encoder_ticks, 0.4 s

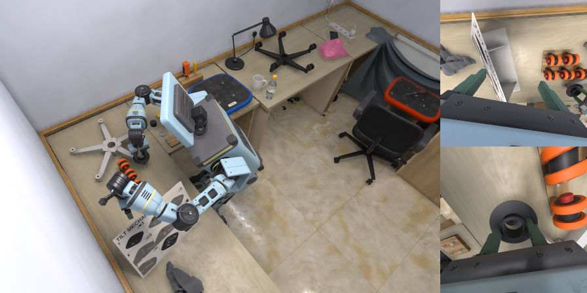R joints 120 46 -91 119 -92 90 -24, 445 -188 841, 0 -2 -100, 99 13 -1, 51. L joints 138 34 -76 76 98 -115 45, 571 239 1081, 0 0 -100, 0 -100 0, 110. Torso joints 334. Base. Camera 483 898 2333, -28 -53 -80, -92 38 7
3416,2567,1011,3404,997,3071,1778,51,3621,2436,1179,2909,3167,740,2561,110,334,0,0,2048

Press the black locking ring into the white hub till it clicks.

3440,2620,995,3215,993,3075,1538,41,3622,2436,1180,2909,3167,739,2561,110,334,0,0,2048
